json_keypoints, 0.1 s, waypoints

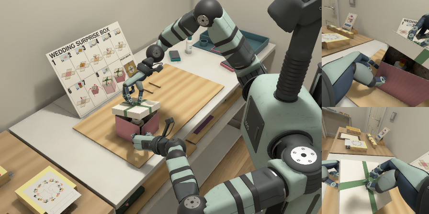R 512 -226 160, -3 48 -88, 99 14 4, 14, tips 12 19 104, 20 45 106, 5 47 105, -8 36 47. L 491 -138 72, 13 -88 -46, -99 -15 0, 18, tips 12 -14 104, 13 -53 104, 5 -36 58, -9 -35 51. Base. Camera 468 718 880, -5 -78 -62, -100 6 1
{"right": {"points": [516.4, -284.4, 265.3, 495.2, -228.9, 159.7, 529.1, -224.1, 161.0], "thumb": [11.9, 18.7, 104.3], "index": [19.6, 44.6, 105.6], "middle": [4.9, 46.7, 104.9], "ring": [-8.4, 36.2, 46.7]}, "left": {"points": [475.6, -32.7, 127.7, 472.5, -140.5, 71.8, 510.2, -135.0, 72.0], "thumb": [12.3, -14.1, 103.9], "index": [13.3, -53.2, 104.4], "middle": [5.0, -36.5, 57.5], "ring": [-8.7, -35.0, 51.4]}, "base": [0.0, 0.0, 0.000]}

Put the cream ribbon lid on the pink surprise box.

{"right": {"points": [516.4, -284.9, 265.5, 502.2, -226.9, 160.9, 522.0, -224.1, 161.7], "thumb": [13.0, 35.7, 99.8], "index": [18.7, 37.6, 102.4], "middle": [4.6, 39.6, 101.9], "ring": [-8.4, 35.6, 47.2]}, "left": {"points": [474.7, -32.1, 127.0, 472.9, -139.7, 71.2, 508.0, -134.6, 71.3], "thumb": [13.4, -16.3, 104.1], "index": [13.3, -52.3, 104.0], "middle": [5.0, -36.6, 57.6], "ring": [-8.6, -35.1, 51.3]}}
